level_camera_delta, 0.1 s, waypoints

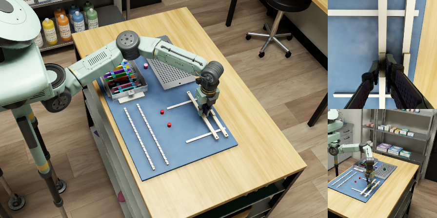R 245 1237 949, 0 100 0, 91 0 41, 11. Base. Camera 1289, 5 79 61, 100 -6 0

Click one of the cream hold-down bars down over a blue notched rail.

R492467505500500500490 B500500500
